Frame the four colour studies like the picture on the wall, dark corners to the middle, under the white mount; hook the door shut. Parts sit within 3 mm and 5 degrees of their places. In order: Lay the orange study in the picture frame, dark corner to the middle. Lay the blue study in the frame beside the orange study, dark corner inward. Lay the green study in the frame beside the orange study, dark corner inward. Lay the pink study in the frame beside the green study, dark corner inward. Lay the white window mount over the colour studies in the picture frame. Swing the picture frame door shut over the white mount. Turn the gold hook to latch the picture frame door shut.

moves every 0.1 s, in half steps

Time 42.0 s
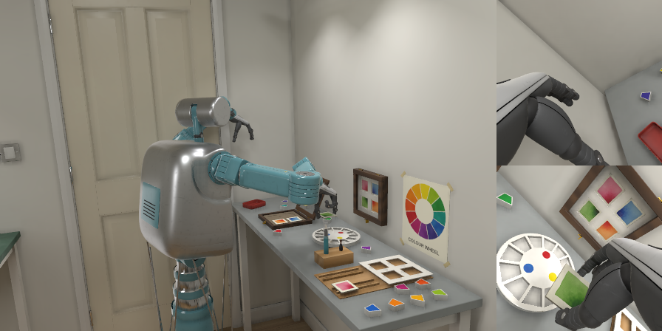C511 R570625626500600500591500541037t515511625i515582626m506544568e538577543 L493566786500600500417500445096t515512623i521394624m504394625e415561768

R452512604500434502500
R451512606500434502500
R450512613502434500500
R447512617502436500500e540528585
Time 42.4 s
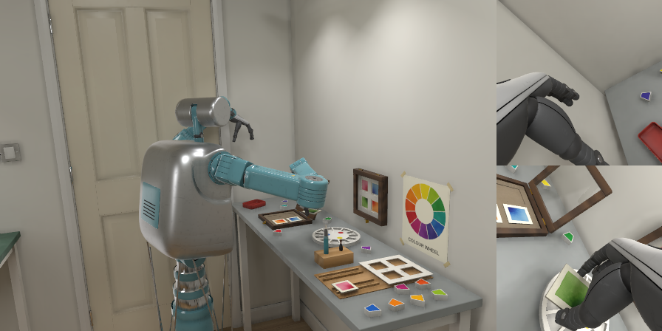C511 R559628649500600500561500579037t515511625i515582626m506544568e546584557 L493566786500600500417500445096t515512623i521394624m504394625e415561768

R445512618500438500500
R443514618500440500500
R443516618502444500500
R443518618502450500500
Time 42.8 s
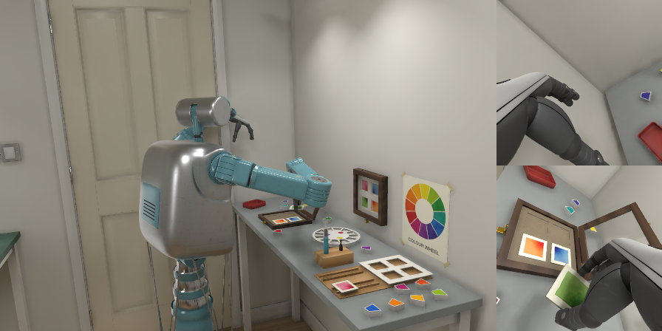C511 R547631674500600500521500598037t515511625i515582626m506544568e553590579 L493566786500600500417500445096t515512623i521394624m504394625e415561768

R443520618500456500500e507516619
R443526616500460500500e497512619
R443534616502462500500
R449542607502466500500
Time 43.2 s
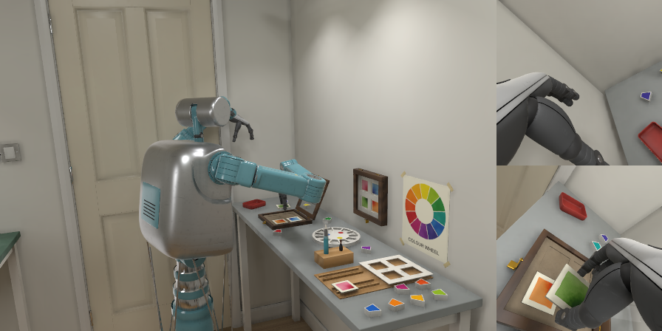C511 R534636699500600499490501600037t515511625i515582626m506544568e552593605 L493566786500600500417500445096t515512623i521394624m504394625e415561768

R456548591502472500500
R467548568502478500500
R478542543502486500500
R488528523500492500500
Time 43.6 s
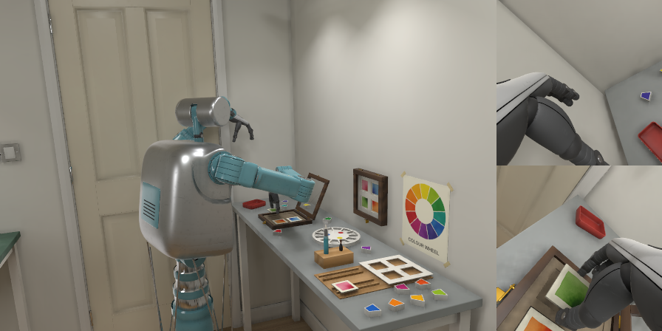C511 R527646715500600500473500596037t515511625i515582626m506544568e545598621 L493566786500600500417500445096t515512623i521394624m504394625e415561768

R496514509
hold
hold
hold
hold
